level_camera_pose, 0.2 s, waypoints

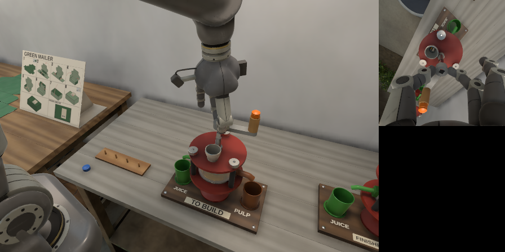R 68 348 469, 9 99 5, -15 -4 99, 25, tips 0 -26 175, 30 95 176, 0 23 178, -30 96 176. Base. Camera 658, -2 61 79, 100 3 0
R517587367509599505485496599025t500500500i500500500m500500500r500500500 B500500500

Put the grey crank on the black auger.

R517588367510599505485496599010t500522491m500467485r500501500
